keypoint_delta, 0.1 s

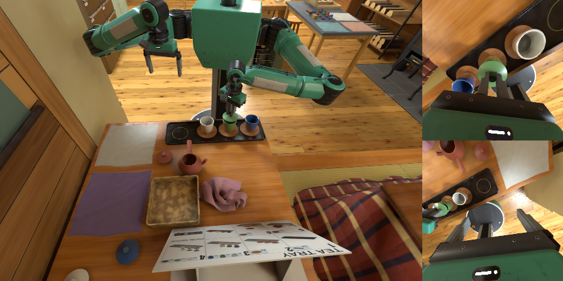R -176 412 715, 0 100 0, -98 0 18, 110. L 105 598 681, 0 100 0, -76 0 65, 16. Base. Camera 725, 2 76 65, 100 -2 0

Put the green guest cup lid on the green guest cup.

R500500500500500500500500500 L500505500505500496496500504
